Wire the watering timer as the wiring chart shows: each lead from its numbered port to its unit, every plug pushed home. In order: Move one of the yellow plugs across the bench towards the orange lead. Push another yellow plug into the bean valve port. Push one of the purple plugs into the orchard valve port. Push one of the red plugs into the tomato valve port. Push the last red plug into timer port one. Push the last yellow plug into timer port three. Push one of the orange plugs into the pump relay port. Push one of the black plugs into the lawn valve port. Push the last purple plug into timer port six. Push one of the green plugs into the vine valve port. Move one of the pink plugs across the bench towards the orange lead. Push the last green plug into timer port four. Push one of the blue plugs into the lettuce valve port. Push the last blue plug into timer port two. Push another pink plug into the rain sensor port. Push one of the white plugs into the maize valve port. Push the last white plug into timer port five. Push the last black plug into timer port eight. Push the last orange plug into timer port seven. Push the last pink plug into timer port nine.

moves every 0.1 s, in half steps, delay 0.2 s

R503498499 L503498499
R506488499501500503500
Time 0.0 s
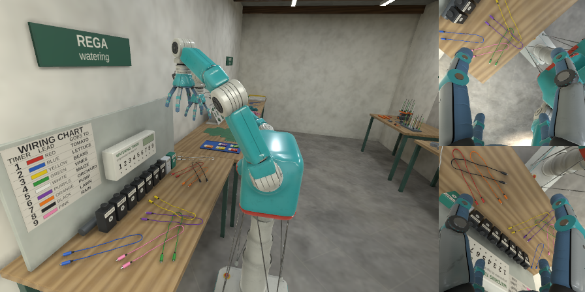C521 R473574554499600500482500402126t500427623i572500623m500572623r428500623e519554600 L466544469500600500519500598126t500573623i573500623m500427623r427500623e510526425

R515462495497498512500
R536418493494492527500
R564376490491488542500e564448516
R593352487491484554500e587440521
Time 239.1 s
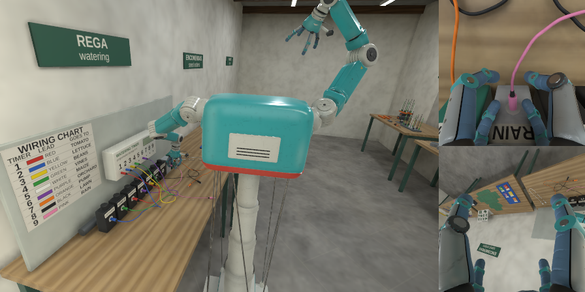C521 R596475538480577561402485488126t500427623i572500623m500572623r428500623e654488506 L425676598486599503551510415052t500531623i531500623m500466623r469500623e419591534

L502454497m500501500
L509432494
L518414490m500503500r501500500
L528400480r502500500
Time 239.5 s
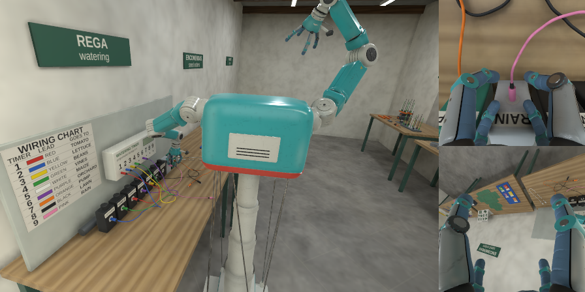C521 R596475538480577561402485488126t500427623i572500623m500572623r428500623e654488506 L426665598486599504551510415052t500531623i531500623m500466623r466500624e416587532

L540394469
L557402456499494502500e472450491
L568414447499490502500m500501500r501500500e482460498
L559426443498482506500e488474497
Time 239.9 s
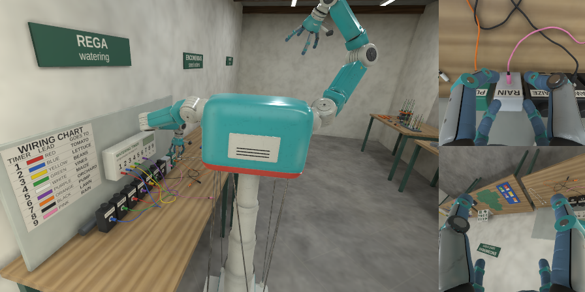C521 R596475538480577561402485487126t500427623i572500623m500572623r428500623e654489506 L437645590485599503553511416050t500531623i531500623m500468623r468500624e408576529

L542432444499474509500
L521444449501470510500
L508458455501472510500
L509474461500482507500
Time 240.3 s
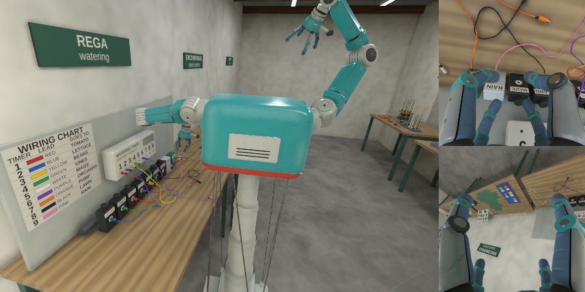C521 R596475538480577561402485488126t500427623i572500623m500572623r428500623e654489506 L444632579478598501567516428049t500531623i531500623m500469623r468500624e406571528

L515486469498490503500
L511494483
L506498494500500500500
L501498498
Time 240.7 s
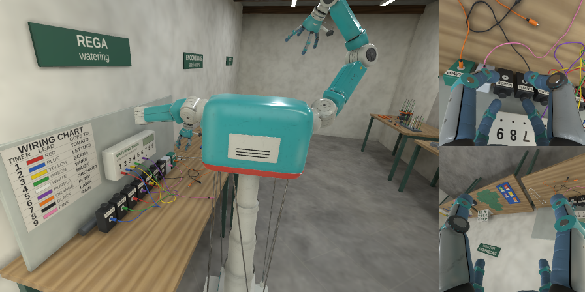C521 R596475538480577561402485488126t500427623i572500623m500572623r428500623e654489506 L446630574476597499572517432049t500531623i531500623m500469623r468500624e405570528

hold
hold
hold
B497500505
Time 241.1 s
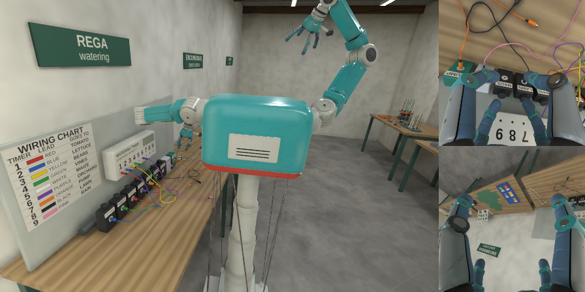C521 R596475538480577561402485488126t500427623i572500623m500572623r428500623e654489506 L447630574476597499571517432049t500531623i531500623m500469623r468500624e405570528

B489500517
B479500533
R495494485 L498494489 B470500545
L498494489 B464501556
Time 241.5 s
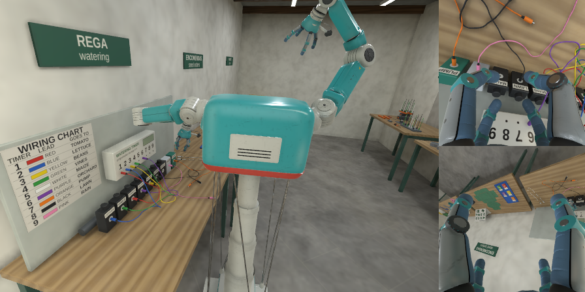C521 R593475538477577559403485482126t500427623i572500623m500572623r428500623e652489507 L442630565476597497575517436049t500531623i531500623m500469623r468500624e403570515

R499498494 B462503565
L499500502500498500500 B463503569
B467503569
L500498500 B475503559
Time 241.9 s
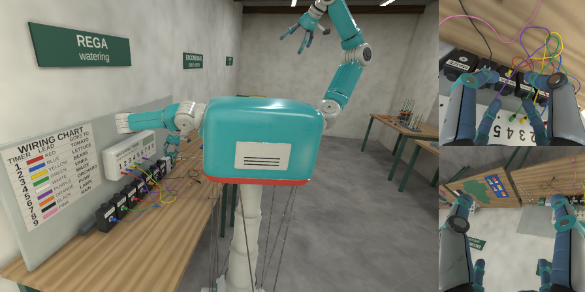C521 R583475526469577556406485469126t500427623i572500623m500572623r428500623e646489506 L430630533476597495583517447049t500531623i531500623m500469623r468500624e398570480

B486505545
B495505525
L499500509 B499504497
R503498507 B500504473
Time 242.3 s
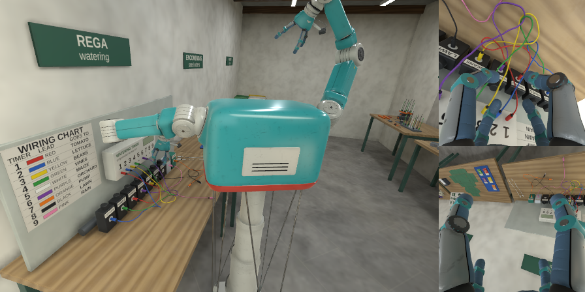C521 R576475523464577553410485460126t500427623i572500623m500572623r428500623e641489510 L423630514477597492588517456049t500531623i531500623m500469623r468500624e397570459

L504494501500502500500 B500504452
L503494495 B500502440
R500496493 L501498498 B501500434
B501499429
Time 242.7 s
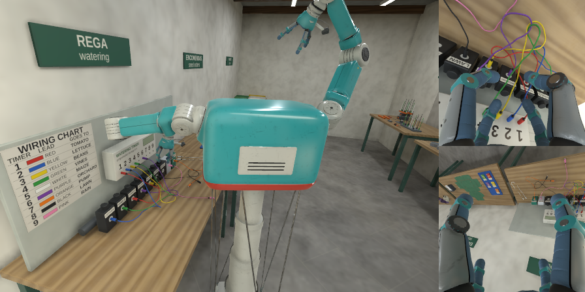C521 R584474518470577557406485470126t500427623i572500623m500572623r428500623e646489498 L430630527476597495582517446049t500531623i531500623m500469623r468500624e398570474

L503498507 B501500428
B502498436
B502496450
B501494464
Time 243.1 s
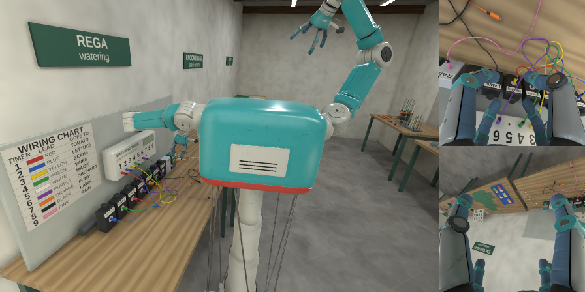C521 R597474508482577562402485490126t500427623i572500623m500572623r428500623e653489477 L449630549476597500569517430049t500531623i531500623m500469623r468500624e405571502

L500498500 B501493480
R502498501 L499496497 B503492492
B510492499
R497496498 B518492503
